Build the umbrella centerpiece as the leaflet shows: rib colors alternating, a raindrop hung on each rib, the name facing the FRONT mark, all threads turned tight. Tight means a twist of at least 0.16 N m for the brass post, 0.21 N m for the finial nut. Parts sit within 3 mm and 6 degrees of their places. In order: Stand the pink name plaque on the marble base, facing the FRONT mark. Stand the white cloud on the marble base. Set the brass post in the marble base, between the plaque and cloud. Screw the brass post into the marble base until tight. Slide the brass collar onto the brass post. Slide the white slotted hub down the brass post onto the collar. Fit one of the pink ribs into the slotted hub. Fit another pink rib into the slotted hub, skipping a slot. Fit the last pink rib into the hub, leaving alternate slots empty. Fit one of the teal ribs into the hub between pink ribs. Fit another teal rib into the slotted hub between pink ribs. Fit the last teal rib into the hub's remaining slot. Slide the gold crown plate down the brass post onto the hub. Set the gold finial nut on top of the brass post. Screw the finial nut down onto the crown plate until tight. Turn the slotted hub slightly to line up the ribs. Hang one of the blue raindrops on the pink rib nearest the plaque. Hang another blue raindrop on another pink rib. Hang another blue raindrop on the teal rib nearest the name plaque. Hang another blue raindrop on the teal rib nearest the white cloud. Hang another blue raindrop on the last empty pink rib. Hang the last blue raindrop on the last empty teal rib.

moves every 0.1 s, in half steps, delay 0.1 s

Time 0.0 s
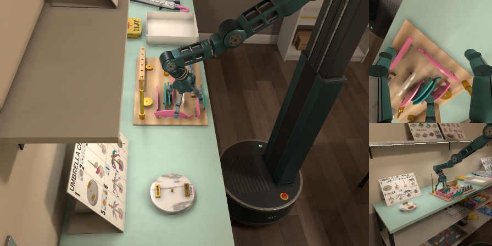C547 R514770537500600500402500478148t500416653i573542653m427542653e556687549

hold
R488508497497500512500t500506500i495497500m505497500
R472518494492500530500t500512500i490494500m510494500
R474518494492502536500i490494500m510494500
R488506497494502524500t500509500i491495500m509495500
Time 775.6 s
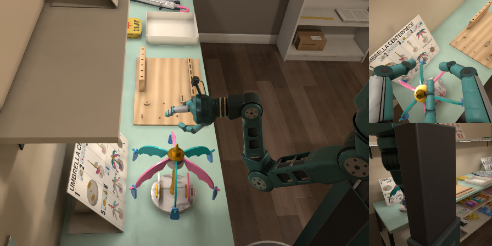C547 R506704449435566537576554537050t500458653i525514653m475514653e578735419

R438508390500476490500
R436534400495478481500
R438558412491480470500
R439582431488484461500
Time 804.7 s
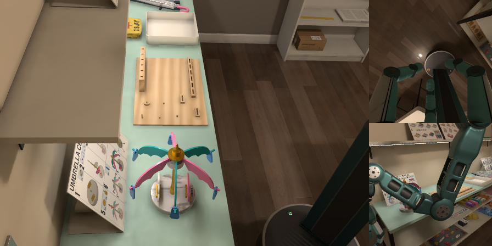C547 R652733342500600500470500595048t500473652i537521653m476514652e669714409

B525499448
R496500500 B530498440
R496502500 B533498433
R496502500 B537498427
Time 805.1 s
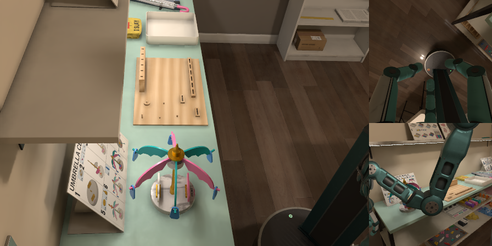C547 R630733344500600500484500599048t500473652i537521653m476514652e655714406

B539497422
B541497417
B542497416
B542497416
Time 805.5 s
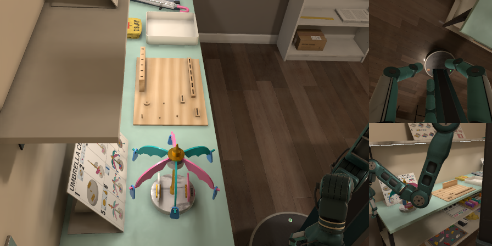C547 R595733351500600500506500600048t500473652i537521653m476514652e634714407

B542496415
B541496417
B540497423
B537497428
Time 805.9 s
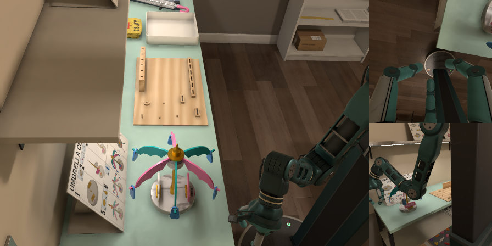C547 R560733368500600500530500595048t500473652i537521653m476514652e611714413

B534497432
B530498439
B526498450
B521499458
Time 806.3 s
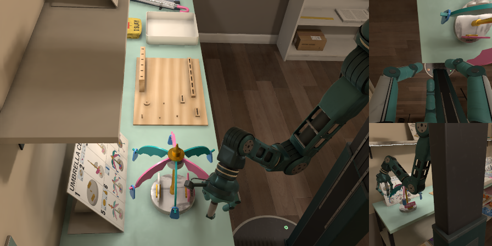C547 R534733388500600500548500588048t500473652i537521653m476514652e594714422

B517499467
B511499478
R503498497 B506499488
hold
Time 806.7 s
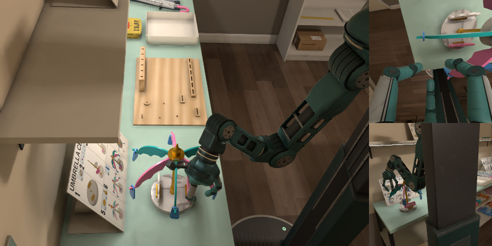C547 R523733400500600500556500583048t500473652i537521653m476514652e586714427

hold
hold
hold
R498502501
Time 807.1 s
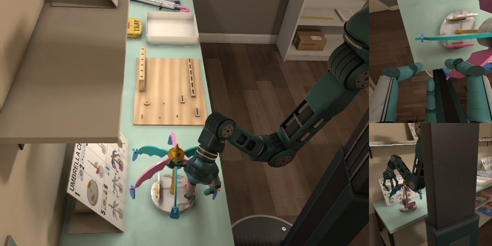C547 R523733400500600500557500582048t500473652i537521653m476514652e586714428

hold
hold
hold
R502498499 B500500500
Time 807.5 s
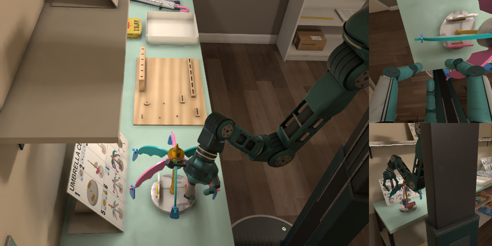C547 R523733400500600500557500582048t500473652i537521653m476514652e586714428

R500486500500498506500
R496474499498494513500
R484462496501478523500
R469462493504460528500
